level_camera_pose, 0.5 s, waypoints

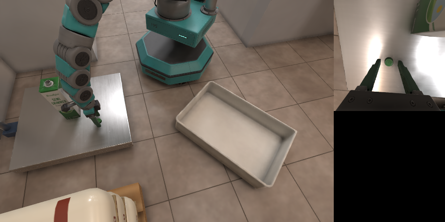R -307 731 385, 0 100 1, -28 -1 96, 50. Camera 829, 3 86 52, 100 -3 0
R423683346500600501472499596050

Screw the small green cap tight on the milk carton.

R423683346500600500472499596010
